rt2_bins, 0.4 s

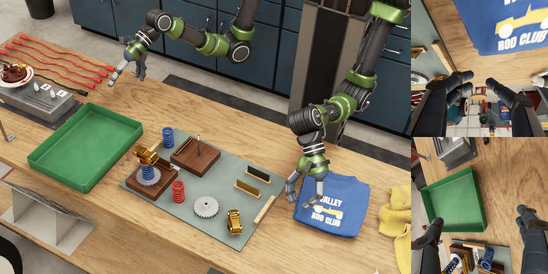R 568 -489 177, 35 -21 -91, -93 4 -37, 126, tips 0 -75 146, 12 74 147, -12 74 147. L 654 237 105, 52 0 -86, 11 99 6, 21, tips 0 20 146, 12 -19 146, -12 -19 146. Base. Camera 1514 502 1232, -58 -40 -71, -56 83 -1

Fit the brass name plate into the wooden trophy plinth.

0 128 128 128 128 128 128 0 128 128 128 128 128 128 128 128 128 127 106 127 144 141 75 211 128 128 128 128 128 128 128 128 128 128 128 128
